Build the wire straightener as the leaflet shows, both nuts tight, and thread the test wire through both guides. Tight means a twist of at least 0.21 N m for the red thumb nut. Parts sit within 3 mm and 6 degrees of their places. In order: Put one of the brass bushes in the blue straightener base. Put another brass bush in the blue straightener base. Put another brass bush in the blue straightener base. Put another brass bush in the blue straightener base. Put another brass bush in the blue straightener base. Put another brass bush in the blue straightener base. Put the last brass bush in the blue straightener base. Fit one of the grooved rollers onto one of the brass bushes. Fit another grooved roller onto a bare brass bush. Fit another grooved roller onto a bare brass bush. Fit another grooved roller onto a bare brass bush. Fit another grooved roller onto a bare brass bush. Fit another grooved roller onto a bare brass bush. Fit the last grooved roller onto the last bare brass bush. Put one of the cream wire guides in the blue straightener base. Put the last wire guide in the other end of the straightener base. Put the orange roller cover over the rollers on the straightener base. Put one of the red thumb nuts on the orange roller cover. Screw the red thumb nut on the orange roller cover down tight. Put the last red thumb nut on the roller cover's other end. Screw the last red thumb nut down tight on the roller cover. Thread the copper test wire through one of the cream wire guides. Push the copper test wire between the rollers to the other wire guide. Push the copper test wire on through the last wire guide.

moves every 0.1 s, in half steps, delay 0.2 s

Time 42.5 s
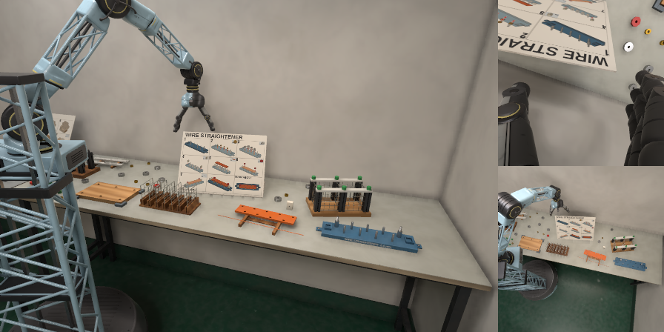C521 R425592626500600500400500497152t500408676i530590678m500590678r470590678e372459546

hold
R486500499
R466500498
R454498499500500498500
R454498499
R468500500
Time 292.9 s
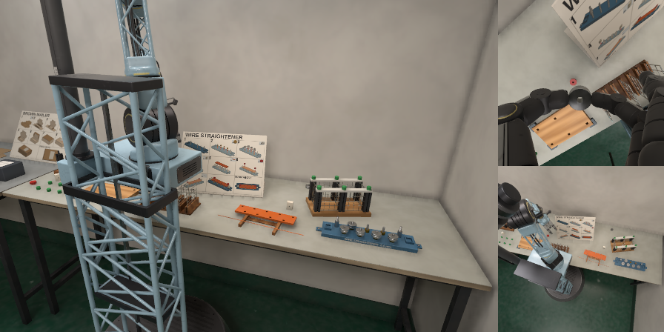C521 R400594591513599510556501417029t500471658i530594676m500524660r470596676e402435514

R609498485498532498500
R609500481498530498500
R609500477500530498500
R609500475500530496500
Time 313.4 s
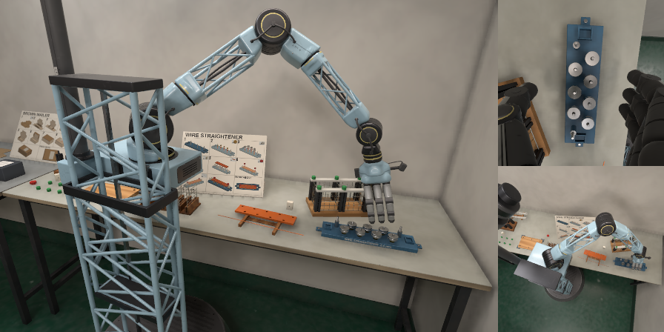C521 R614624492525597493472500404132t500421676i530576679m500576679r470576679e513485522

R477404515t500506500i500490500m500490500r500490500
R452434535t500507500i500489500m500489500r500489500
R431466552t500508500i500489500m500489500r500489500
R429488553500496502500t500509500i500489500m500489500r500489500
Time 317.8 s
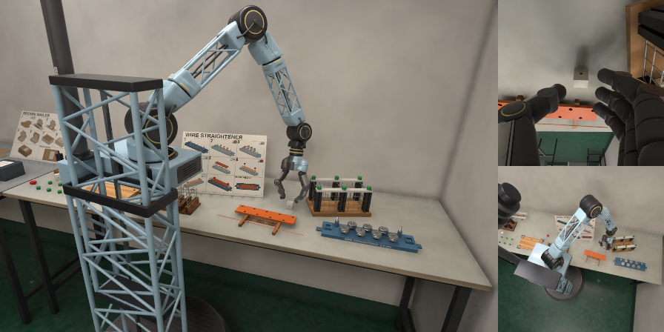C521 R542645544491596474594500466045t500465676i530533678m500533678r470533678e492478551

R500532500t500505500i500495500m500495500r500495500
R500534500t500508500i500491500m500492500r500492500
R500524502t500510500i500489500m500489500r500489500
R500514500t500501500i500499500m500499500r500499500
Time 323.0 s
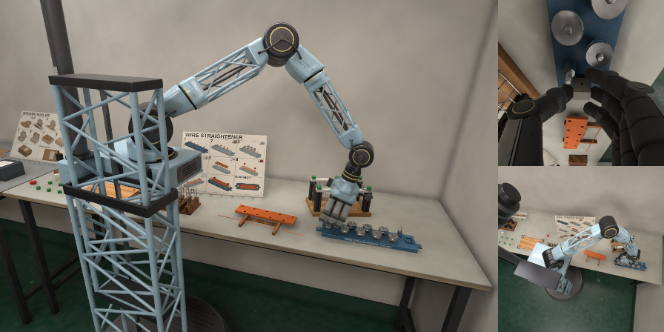C521 R575648502473596507472499404022t500477676i530514677m500523679r470516677e520495522

R500502500t500504499m500495498
Rt500506498i500499500m500493498r500498500
Rt500509497i500497499m500491497r500497499
Rt500509497r500497499
Rt500507498m500493498
Rt500502499i500501500m500497499r500501500
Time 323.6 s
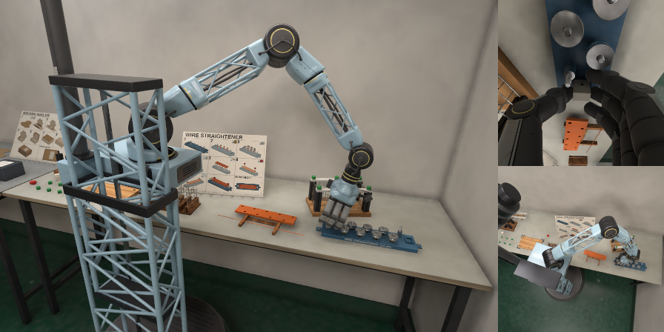C521 R575648502473596507472499404021t500478676i530514677m500522678r470516677e521495522

R500498498t500499500i500502501m500500501r500502501
Rt500498500i500503501m500501500r500503501
hold
Rt500498500i500503500m500501499r500502500
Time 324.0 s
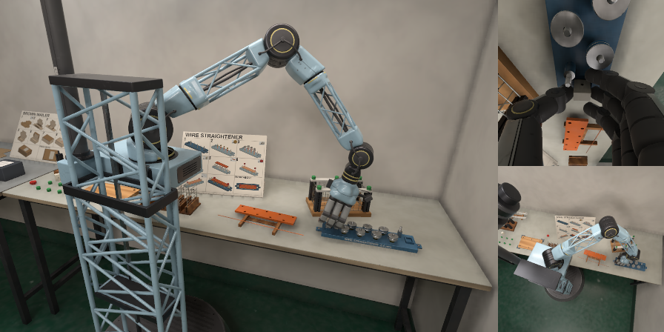C521 R575648502473596507472499404024t500477676i530515677m500524679r470517677e520495522

R500498502t500497500i500504500m500503500r500504500
R500496502t500495500i500508500m500504500r500507500
R500492500t500497500m500502500
R498486498i500505501m500500499r500504501
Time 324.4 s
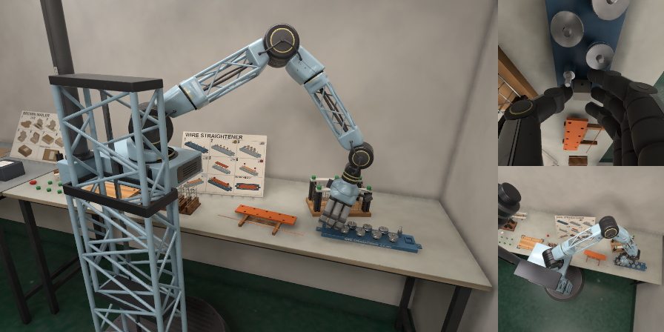C521 R575648502473596507472499404028t500474676i530518677m500526678r470520677e520495522

R498482500i500503501m500498500
R500476500m500499500
R500474500r500501500
R500478500
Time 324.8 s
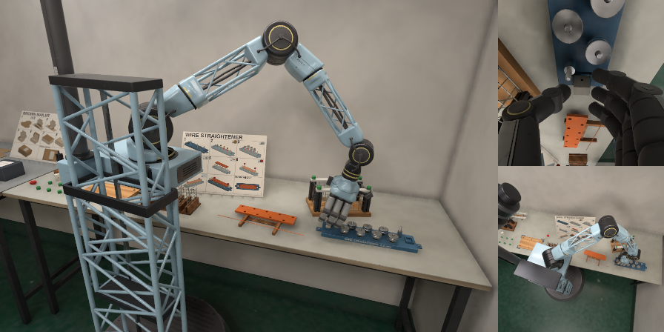C521 R575644502474596507472499404031t500472676i530525678m500526678r470525678e519492522

R500484502
hold
hold
hold
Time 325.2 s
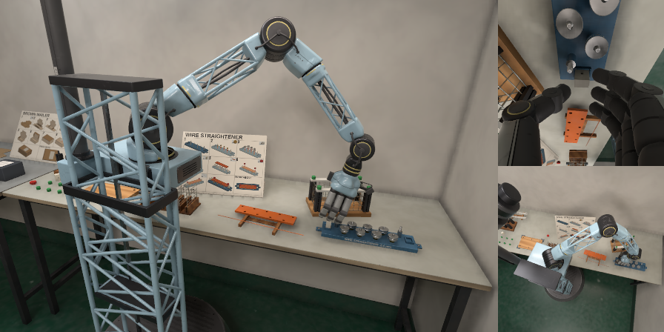C521 R575640502474596507472499404031t500472676i530525678m500526678r470526678e517490522

hold
R498480498
R494460494502502498500
R483448483
R472450470502500500500
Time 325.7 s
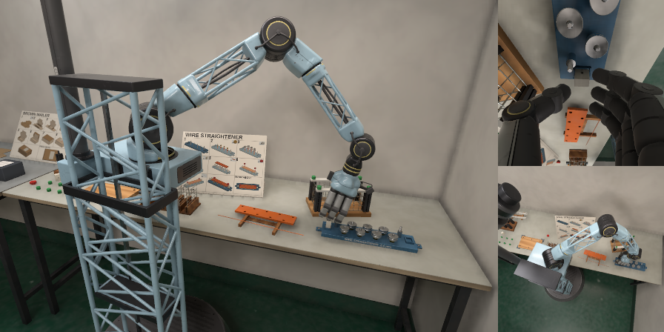C521 R575639502473596507472499404031t500472676i530525678m500526678r470526678e517489522

R470468468
R474488472
R485498485
hold
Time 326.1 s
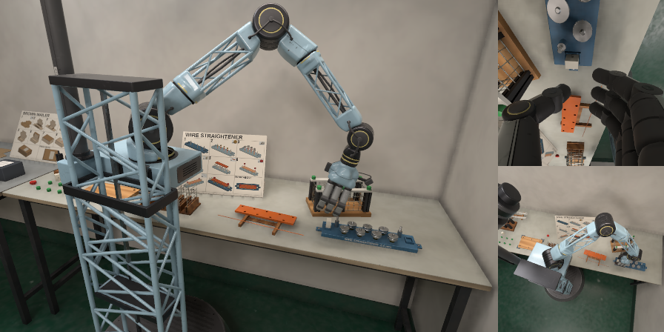C521 R569629496475596508471501404031t500472676i530525678m500526678r470526678e511480518

hold
R500500500
hold
hold
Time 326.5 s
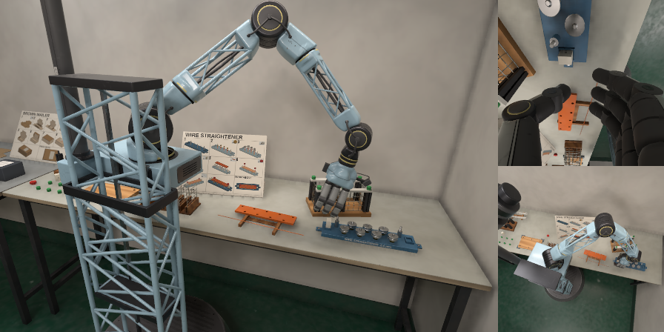C521 R568629494474596508471500404031t500472676i530525678m500526678r470526678e511480518

hold
R500500498
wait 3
Rt500497501i500506501m500503501r500505502
Rt500482505i500523504m500518504r500523504
Rt500458506i500555501m500541505r500563499
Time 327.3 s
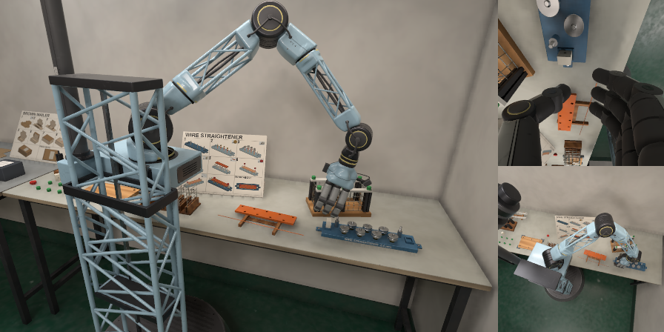C521 R568629494474596508471500404031t500472676i530525678m500526678r470526678e511480518

Rt500443500i500581485m500549501r500576488
Rt500453495i500565481m500545495r500564479
Ri500536483r500539479
Rt500487495i500516489r500521485
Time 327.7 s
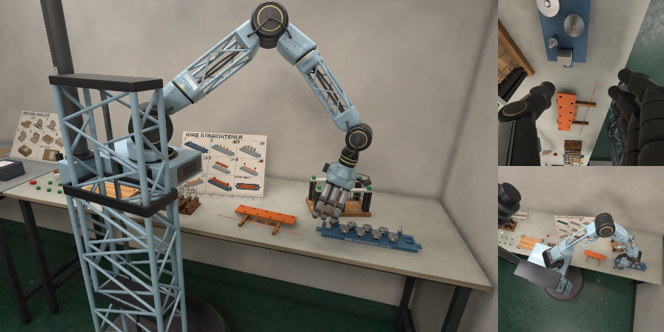C521 R568629494474596508471500404121t500427682i530595676m500571683r470595676e511480518

Ri500512491
hold
R500486500t500502499m500497500
R500462500t500506500m500494500
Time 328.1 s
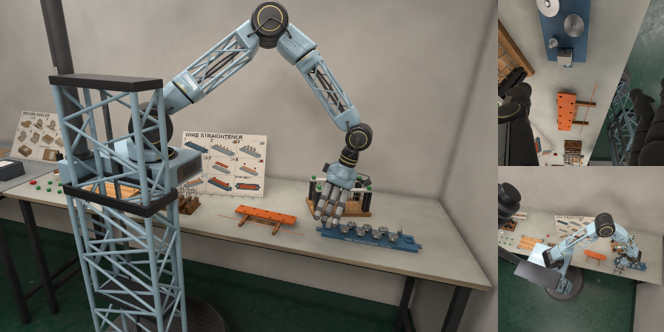C521 R568629494474596508471500404152t500408676i530622659m500590678r470623659e511480518

R500434500t500509500m500491500
R498410500t500510499m500490499
R498402500500492500500t500509499m500490499
R500406502498476500500t500508499m500490499
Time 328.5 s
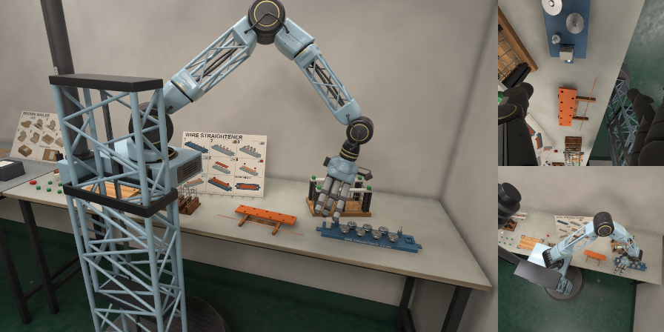C521 R568619494475596508471500404142t500416677i530624657m500581679r470622659e504472518

R500412502498464498500t500507500m500490500
R498414502500460498500t500506500m500490500
R490418507500462500500t500507500m500489500
R481424515500462500500t500508500m500489500
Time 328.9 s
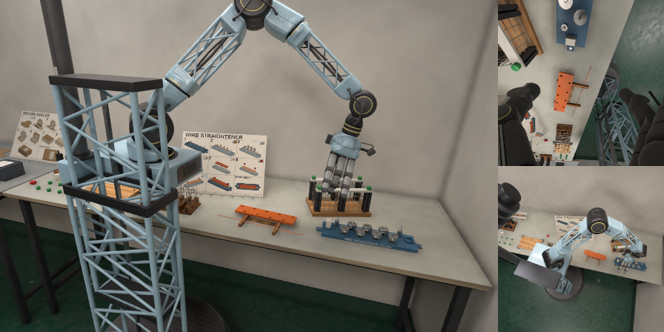C521 R568599494475597503490500400119t500426676i530624657m500568678r470622659e494462517

R468434528500462498500t500508500m500489500
R456446539500462498500t500508500m500489500
R447462545500462498500t500509500m500489500e432458494
R443476550500462498500t500509499m500489500
